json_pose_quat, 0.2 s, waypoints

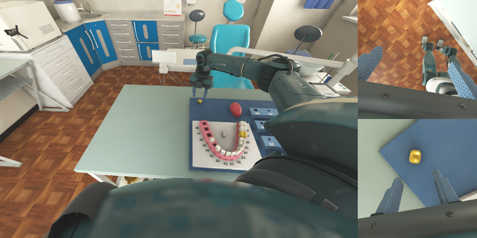R 550 -434 79, 0 0 -100, -81 -59 0, 50. L 361 321 471, 0 0 -100, 0 -100 0, 110. Base. Head -30 48. Camera 97 -40 539, 58 -33 -74, -50 -87 0
{"right": {"position": [0.550, -0.434, 0.079], "rotation": [0.001, 0.890, -0.455, -0.001], "gripper": 0.050}, "left": {"position": [0.361, 0.321, 0.471], "rotation": [0.000, 1.000, 0.001, 0.000], "gripper": 0.110}, "base": [0.000, 0.000, 0.000], "head": [-0.525, 0.839]}

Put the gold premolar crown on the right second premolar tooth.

{"right": {"position": [0.551, -0.435, 0.078], "rotation": [0.001, 0.887, -0.461, 0.000]}, "head": [-0.522, 0.838]}
